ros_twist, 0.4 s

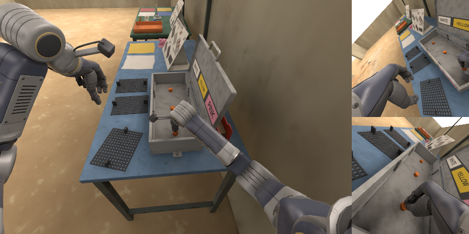R 590 -75 54, 0 0 -100, 100 -5 0, 0, tips 15 43 124, 23 50 126, 6 51 125, -10 40 63, -21 39 57. L 532 167 323, 0 0 -100, -100 0 0, 40, tips 15 -19 125, 24 -74 126, 6 -74 125, -10 -40 66, -21 -39 60. Base. Head -8 45. Camera 115 -11 616, 70 -10 -71, -14 -99 0

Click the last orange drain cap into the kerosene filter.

right_twist: {linear: {x: 0.000, y: 0.002, z: -0.007}, angular: {x: 0.00, y: 0.00, z: 0.00}}
right_gripper: {position: 0.000}
right_thumb: {thumb_x: 0.000, thumb_y: 0.000, thumb_z: 0.000}
right_index: {index_x: 0.000, index_y: 0.000, index_z: 0.000}
right_middle: {middle_x: 0.000, middle_y: 0.000, middle_z: 0.000}
right_ring: {ring_x: 0.000, ring_y: 0.002, ring_z: -0.004}
right_little: {little_x: -0.002, little_y: 0.003, little_z: -0.006}
left_twist: {linear: {x: 0.000, y: 0.000, z: 0.000}, angular: {x: 0.00, y: 0.00, z: 0.00}}
left_gripper: {position: 0.040}
left_thumb: {thumb_x: 0.000, thumb_y: 0.000, thumb_z: 0.000}
left_index: {index_x: 0.000, index_y: 0.000, index_z: 0.000}
left_middle: {middle_x: 0.000, middle_y: 0.000, middle_z: 0.000}
left_ring: {ring_x: 0.000, ring_y: 0.000, ring_z: 0.000}
left_little: {little_x: 0.000, little_y: 0.000, little_z: 0.000}
cmd_vel: {linear: {x: 0.000, y: 0.000}, angular: {z: 0.000}}
head: {pan: 0.00, tilt: 0.00}
